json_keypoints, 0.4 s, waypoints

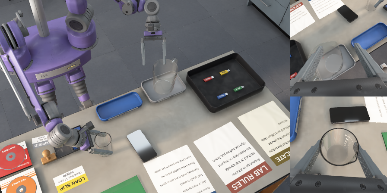R 545 40 52, 9 70 -71, 99 -13 0, 80. L 344 373 201, 65 -28 -71, -46 -88 -8, 80. Camera 1191 -144 1302, -51 29 -81, 46 89 2
{"right": {"points": [534.1, -44.1, 137.3, 495.6, 46.1, 51.8, 594.8, 33.0, 52.0]}, "left": {"points": [265.4, 406.1, 286.0, 320.5, 328.5, 197.4, 366.6, 416.9, 205.1]}}

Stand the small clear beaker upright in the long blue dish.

{"right": {"points": [534.1, -43.3, 136.5, 499.1, 46.3, 51.1, 591.3, 34.2, 51.2]}, "left": {"points": [265.3, 406.0, 286.1, 320.7, 328.4, 197.7, 366.7, 416.8, 205.4]}}
